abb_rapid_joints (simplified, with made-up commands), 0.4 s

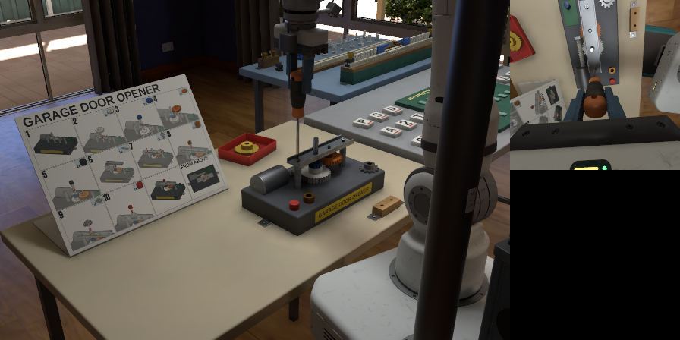R joints -5 0 110 0 69 -98, 457 35 294, 1 1 -100, -98 -22 -1, 31. Torso joints 398. Base. Camera -491 636 645, 80 -41 -44, -47 -88 -3
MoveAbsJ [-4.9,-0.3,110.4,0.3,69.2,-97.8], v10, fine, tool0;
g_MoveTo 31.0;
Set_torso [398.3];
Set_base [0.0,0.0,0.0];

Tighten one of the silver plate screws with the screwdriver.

MoveAbsJ [-5.0,-0.2,110.8,0.1,68.9,-45.2], v10, fine, tool0;
g_MoveTo 21.6;
